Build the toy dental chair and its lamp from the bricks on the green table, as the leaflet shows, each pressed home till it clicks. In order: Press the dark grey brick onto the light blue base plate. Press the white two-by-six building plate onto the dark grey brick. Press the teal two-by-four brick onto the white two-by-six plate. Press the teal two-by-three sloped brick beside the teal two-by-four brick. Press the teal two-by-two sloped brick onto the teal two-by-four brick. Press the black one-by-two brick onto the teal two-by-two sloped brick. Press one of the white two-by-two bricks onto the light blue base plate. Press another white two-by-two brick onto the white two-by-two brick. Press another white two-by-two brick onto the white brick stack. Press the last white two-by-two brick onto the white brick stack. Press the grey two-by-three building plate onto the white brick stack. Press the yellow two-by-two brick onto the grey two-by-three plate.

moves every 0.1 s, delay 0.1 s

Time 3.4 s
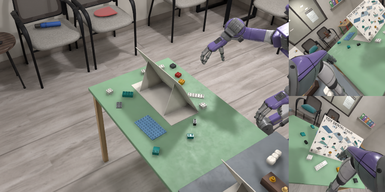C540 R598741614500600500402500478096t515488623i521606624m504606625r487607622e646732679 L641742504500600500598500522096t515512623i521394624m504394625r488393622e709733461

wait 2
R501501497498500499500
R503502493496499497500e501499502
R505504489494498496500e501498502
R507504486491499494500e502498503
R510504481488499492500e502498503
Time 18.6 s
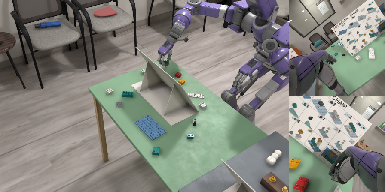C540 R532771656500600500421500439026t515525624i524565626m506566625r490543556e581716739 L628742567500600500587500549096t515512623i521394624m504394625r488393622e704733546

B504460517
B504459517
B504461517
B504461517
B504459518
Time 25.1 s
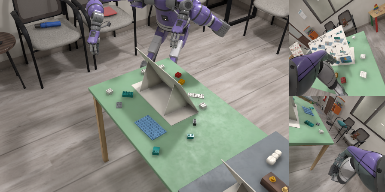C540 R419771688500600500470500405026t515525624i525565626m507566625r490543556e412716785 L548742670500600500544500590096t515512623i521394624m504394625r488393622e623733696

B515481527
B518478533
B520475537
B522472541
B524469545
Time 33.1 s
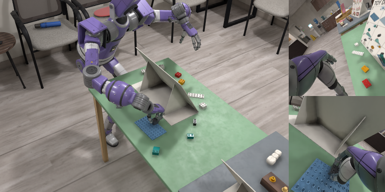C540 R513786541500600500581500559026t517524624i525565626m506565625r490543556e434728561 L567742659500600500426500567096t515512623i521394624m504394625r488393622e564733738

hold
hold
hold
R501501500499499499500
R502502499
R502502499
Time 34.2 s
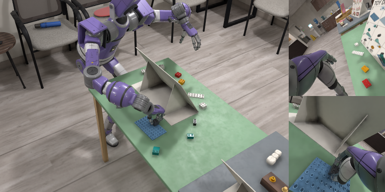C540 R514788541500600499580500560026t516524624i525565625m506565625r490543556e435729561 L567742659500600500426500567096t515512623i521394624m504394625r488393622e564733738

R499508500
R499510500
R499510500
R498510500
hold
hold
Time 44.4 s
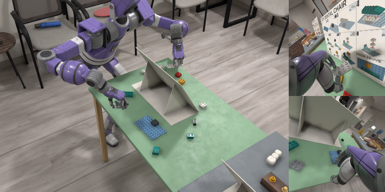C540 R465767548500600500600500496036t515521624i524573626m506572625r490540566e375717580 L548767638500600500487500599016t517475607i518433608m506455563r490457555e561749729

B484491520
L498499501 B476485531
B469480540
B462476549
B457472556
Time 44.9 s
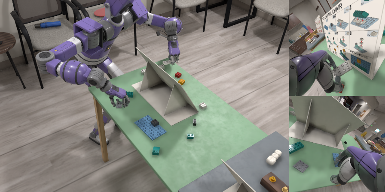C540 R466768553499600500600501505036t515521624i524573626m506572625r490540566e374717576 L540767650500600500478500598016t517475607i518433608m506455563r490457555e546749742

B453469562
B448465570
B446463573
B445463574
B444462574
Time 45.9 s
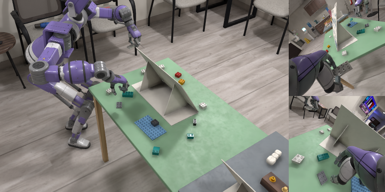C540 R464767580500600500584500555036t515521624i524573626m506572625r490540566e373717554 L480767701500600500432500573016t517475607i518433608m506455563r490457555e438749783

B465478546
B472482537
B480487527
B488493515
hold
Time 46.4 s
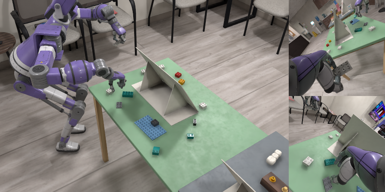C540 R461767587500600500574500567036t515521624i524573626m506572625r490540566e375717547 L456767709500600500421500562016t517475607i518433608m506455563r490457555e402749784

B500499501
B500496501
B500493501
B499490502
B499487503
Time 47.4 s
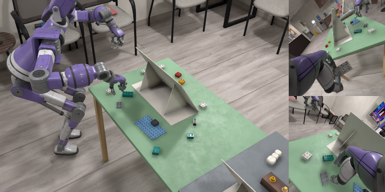C540 R463767579500600499572500569036t515521624i524573626m506572625r490540566e377717536 L455767701500600500420500560016t517475607i518433608m506455563r490457555e399749774

B499472506
B500470506
B500469506
B500467506
B499466507
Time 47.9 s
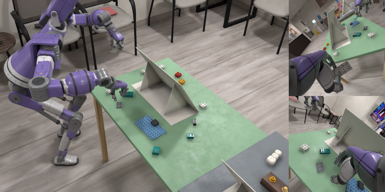C540 R465767566500600500571500571036t515521624i524573626m506572625r490540566e381717522 L455767688500600500418500558016t517475607i518433608m506455563r490457555e398749760

B499465507
B499463508
B500462508
B500461508
B499462507
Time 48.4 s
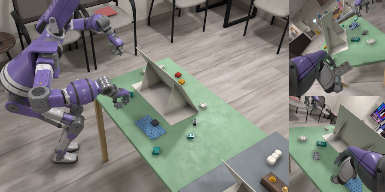C540 R469767550500600500569500573036t515521624i524573626m506572625r490540566e386717503 L455767671500600500417500555016t517475607i518433608m506455563r490457555e396749741

B499462508
B499461508
B500460508
B500461508
B499462508
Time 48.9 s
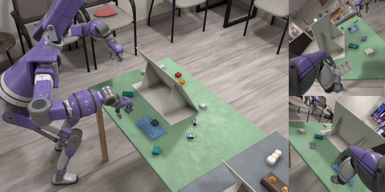C540 R473767532500600500566500575036t515521624i524573626m506572625r490540566e392717483 L456767653500600500415500553016t517475607i518433608m506455563r490457555e395749721

B499463507
B499464507
Lt501491496i501510497 B500465507
B500466507
B499468507
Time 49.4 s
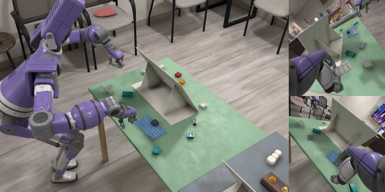C540 R478767515500600500564500577036t515521624i524573626m506572625r490540566e398717464 L457767635500600500414500550016t517475607i518433608m506455563r490457555e394749702

B499470506
B499471506
B500473505
B500475505
B500478504
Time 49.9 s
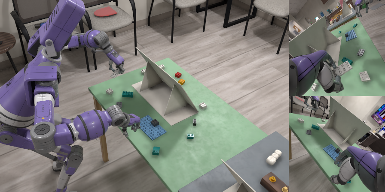C540 R483767502500600500562500578036t515521624i524573626m506572625r490540566e404717448 L459767622500600500412500548016t518475607i517433608m506455563r490457555e394749686

B499480504
B499482504
B500485503
B500487503
B500490502
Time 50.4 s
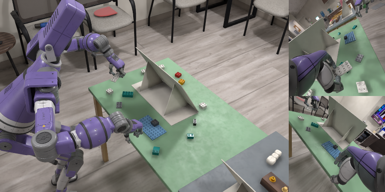C540 R485767493500600500561500579036t515521624i524573626m506572625r490540566e408717439 L460767613500600500412500547016t518475607i517433608m506455563r490457555e394749676

B500494501
B500497501
hold
hold
hold
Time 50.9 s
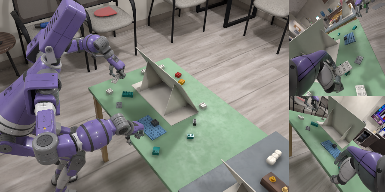C540 R486767491500600500561500579036t515521624i524573626m506572625r490540566e409717436 L460767610500600500412500547016t518475607i517433608m506455563r490457555e394749674

hold
B500497501
B500492502
B499488502
B499484503
B499480504
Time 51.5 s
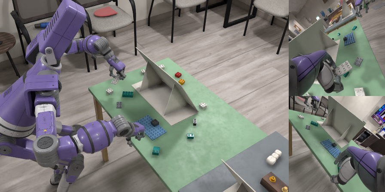C540 R487767488500600500560500580036t515521624i524573626m506572625r490540566e410717433 L461767607500600500411500546016t518475607i517433608m506455563r490457555e394749671

B499476505
B498472505
Lt500491497i502511495 B498470506
B498468507
B498466507
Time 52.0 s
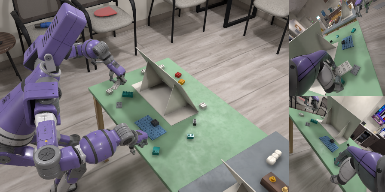C540 R491767476500600500559500581036t515521624i524573626m506572625r490540566e415717420 L462767594500600500410500544016t518475607i517433608m506455563r490457555e394749658

B498465507
B499464507
B499463508
B498463508
B498464507
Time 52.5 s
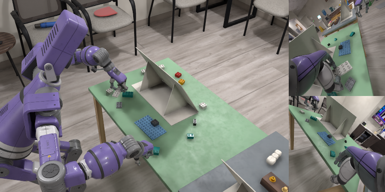C540 R497768460500600500556500583036t515521624i524573626m506572625r490540566e422717403 L464767578500600500409500542016t518475607i517433608m506455563r490457555e395749640

B498466507
B498468507
B498470506
B499473505
B499477505
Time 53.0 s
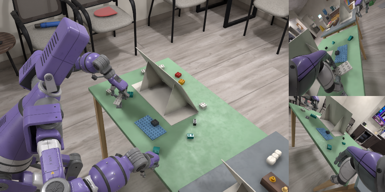C540 R502768446500600500554500584036t515521624i524573626m506572625r490540566e429717386 L467767562500600500408500539016t518475607i517433608m506455563r490457555e396749622

B499480504
B499484503
B499488502
Lt499491496 B499492502
hold
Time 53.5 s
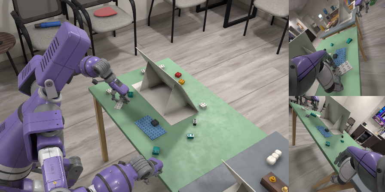C540 R505768438500600500553500585036t515521624i524573626m506572625r490540566e433717377 L468767555500600500408500538016t518475607i517433608m506455563r490457555e396749612

hold
hold
L507503498500495500500
L515506495500490500500
L521508494500486500500
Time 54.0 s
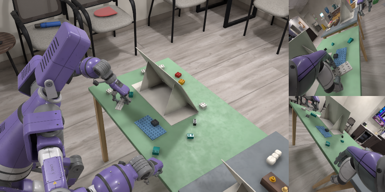C540 R505767438500600500553500585036t515521624i524573626m506572625r490540566e433717376 L470768554500600500406500533016t517475607i517433608m506455563r490457555e398750611

L524509493500484500500
L525509492500483500500
L525510492501483499500
L525510493501483499500
L525510493500483500500
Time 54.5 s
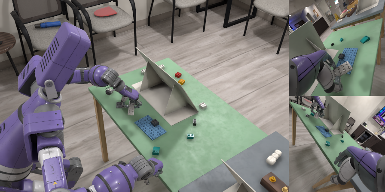C540 R505767438500600499553500585036t515521624i524573626m506572625r490540566e433717376 L484773550500600500400500503016t517475607i517433608m506455563r490457555e411757602

L525510493500483500500
L525509492501484499500
L525509492501483499500
L525510493500483500500
L526510493500483500500
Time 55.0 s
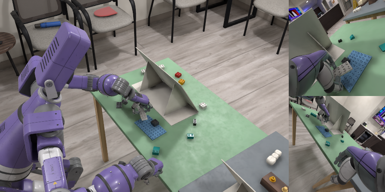C540 R505767438500600499553500585036t515521624i524573626m506572625r490540566e433717376 L497779546500600500404500471016t517475607i517433608m506455563r490457555e424761590

L526510493501483499500
L525511492501484499500
L523510493500485500500
L517509495500489500500
L510508497501494499500
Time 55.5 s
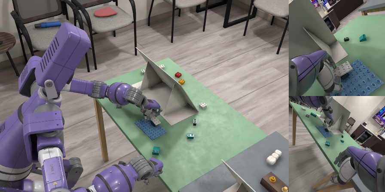C540 R505767438500600499553500585036t515521624i524573626m506572625r490540566e433717376 L511784542499600500417499444016t517475607i517433608m506455563r490457555e435761575

L505506498500497499500
L502504499
L500503500
Le500498503
L500501500
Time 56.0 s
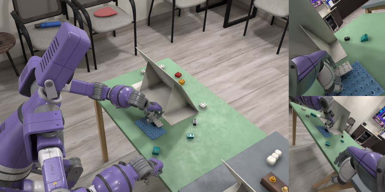C540 R505767438500600500553500585036t515521624i524573626m506572625r490540566e433717376 L513787541500600500420500440016t517475607i517433608m506455563r490457555e436762572

hold
L500501500
hold
hold
hold
L499500501498500498500
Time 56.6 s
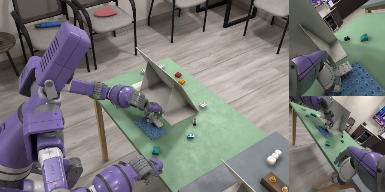C540 R505767438500600500553500585036t515521624i524573626m506572625r490540566e433717376 L513788542500600500420500440016t517475607i517433608m506455563r490457555e436761573

L498500502496501496500
L498501501497501497500
hold
L500502500
L500504500
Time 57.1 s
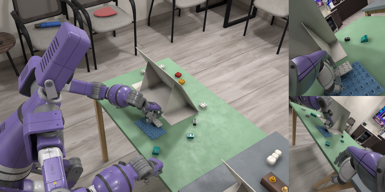C540 R505767438500600500553500585036t515521624i524573626m506572625r490540566e433717376 L512788542504600496419501441016t517475607i517433608m506455563r490457555e434763575

L500504500
L500504500
L500504500
L500504500
hold
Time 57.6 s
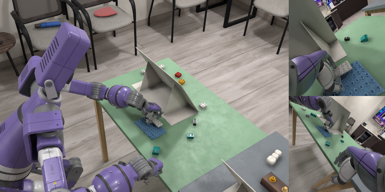C540 R505767438500600500553500585036t515521624i524573626m506572625r490540566e433717376 L512789542504600496419501441016t517475607i517433608m506455563r490457555e434763575

L500504500
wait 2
L500503500t500496499i501506498
L500502500t500500501i500501500
L500501500t500501500i500499500
Lt500502500i500498500
L500499500t500503500i500497500
L500497500t500503500i500497500
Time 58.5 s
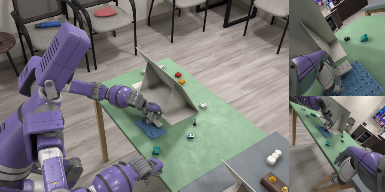C540 R505767438500600500553500585036t515521624i524573626m506572625r490540566e433717376 L512789542504600496419501441018t517476607i517432608m506455563r490457555e434763575

L500493499i499496500m500500501r500500501
L500491499t499500499m500501505r500501505
L500494500i500499499m500502507r500501506
Lm500502508r500501505
Lm500500506r500501505
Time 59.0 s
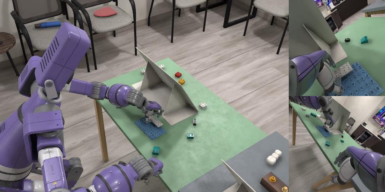C540 R505767438500600500553500585036t515521624i524573626m506572625r490540566e433717376 L512786542504600496419501441022t516479607i516427608m506456567r490458560e434762574

Lm500499504r500501504
Lt501497500i500502500m500499503r500501504
L501498501502500502500t501495500i500505500
L502496501504500504500
L502496500503500503500i500505500
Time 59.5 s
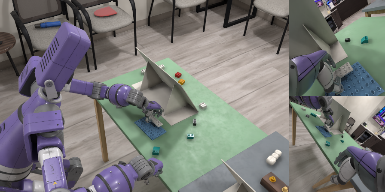C540 R505767438500600500553500585036t515521624i524573626m506572625r490540566e433717376 L512786542503600497419500441018t517476606i517430607m506456574r490460566e435762574

Lt500498500i500505500
hold
Lt500498500i500505500
L500501500t500497500i500505500
Lt500497500i500505500
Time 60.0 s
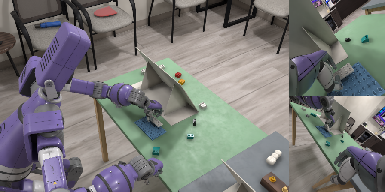C540 R505767438500600500553500585036t515521624i524573626m506572625r490540566e433717376 L513785542500600500419500441011t517472606i518437608m506456575r490460566e437760573

L500502500t500496500i500505500
L500502500i501505500
L500503500t501496500i501505500
L500504500t501496500i501505500
L500505500t500496500i500505500
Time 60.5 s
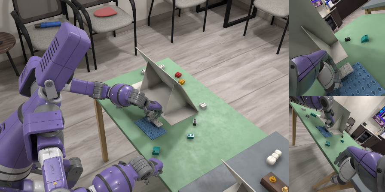C540 R505767438500600500553500585036t515521624i524573626m506572625r490540566e433717376 L513786542500600500419500441001t517467607i519445608m506456575r490460566e436761573

L500506500t500497500i500503500
L499508500t500497500
L498510500t500497500
L498511499t500497500
L498513499t500497501
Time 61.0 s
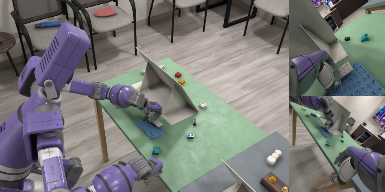C540 R505767438500600500553500585036t515521624i524573626m506572625r490540566e433717376 L513787542501600500419501441000t518462606i519449607m506456575r490460566e436762573

Lt500497501
L498511500t500497501
L499507500t500497501
L500501501t500501500m500500499
L500495501t501498499i501503499m500500497r500500498
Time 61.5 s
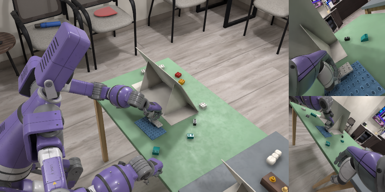C540 R505767438500600500553500585036t515521624i524573626m506572625r490540566e433717376 L513788542501600500419501441000t517459606i519448607m506456575r490460566e436762573

L500489501t501497498i501504498r500500497e504492502
L500484500m500500497r500500497e505491502
L500484500m500500497r500500497e505492501
L500491499m500500497r500500497
L500497500m500500497r500500497
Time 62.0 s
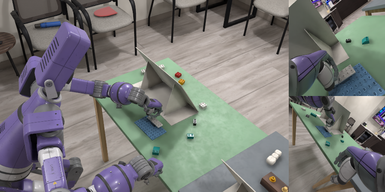C540 R505767438500600500553500585036t515521624i524573626m506572625r490540566e433717376 L513782542500600500419500441000t518460606i520449608m506456570r490460563e438759574

Lm500500497r500500497
Lt500498499i500502499m500500497r500499498
Li500501499
Lt500501503i499496506m500501503
Lt500515514i497479516m499500523r500500501
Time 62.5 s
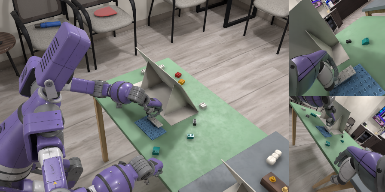C540 R505767438500600500553500585036t515521624i524573626m506572625r490540566e433717376 L513781542500600500419500441000t517460606i519448608m507456566r490459559e438758574

Lt498534519i499462518m498483548r500501503
Lt499544513i504455509m499452552r500501506
Lt498535503i505471501m500443534r500501506
Lt499519498i505485497m502456511
Lt499509498i503494498m501478500
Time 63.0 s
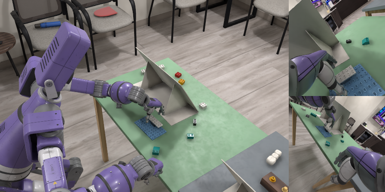C540 R505767438500600500553500585036t515521624i524573626m506572625r490540566e433717376 L513781542500600500419500441088t516506624i521399626m505408626r490460565e438758574

hold
hold
hold
L492500504501497500500t500497501i500507501m500503500
L483500510501494500500t500492501i500513501m500509500
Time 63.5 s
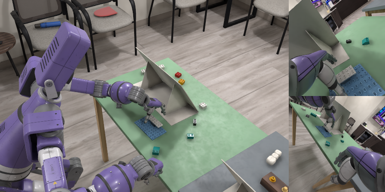C540 R505767438500600500553500585036t515521624i524573626m506572625r490540566e433717376 L512781542500600500420500441096t515512623i524395624m506394625r490460566e438758574

L473501517500490500500t500489501i500515501m500513500
L465501522499487500500t500488500i500513500m500512500e482508519
L461500524500485500500t500488500i500513500m500512500e485484538
L460500525500485501500t500487500i500505500m500512500e489458551
L459501528500485501500t500493500i500505500m500505500e486453548
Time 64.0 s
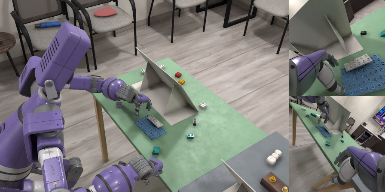C540 R505767438500600500553500585036t515521624i524573626m506572625r490540566e433717376 L495781553501600500435501424066t515495624i524417625m506412625r490460566e431758585

L461501532500484501500t500495500i500502500m500505500e482461538
L469501537500484502500t500499500i500501500m500501500e478472531
L477501542499484502500t500494500i500502500m500503500r500500499e477475526
L485501546499484501500t500500501i500501500m501500500r500499500e477472524
L491500548500485501500t500496500i500503500m500503500r500500499e480471519
